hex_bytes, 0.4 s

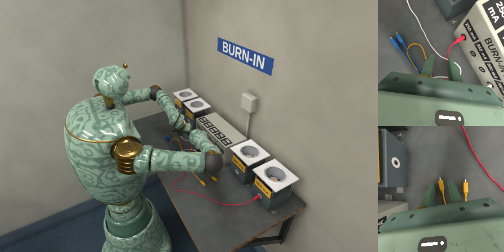R 79 909 820, 34 87 -37, -75 1 -66, 32. L -68 857 1103, 16 84 52, 96 -2 -27, 32. Base. Camera 960, -3 59 81, 100 5 0

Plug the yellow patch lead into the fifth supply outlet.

800800800800800800B668D75499089F77D34E2B66800800800
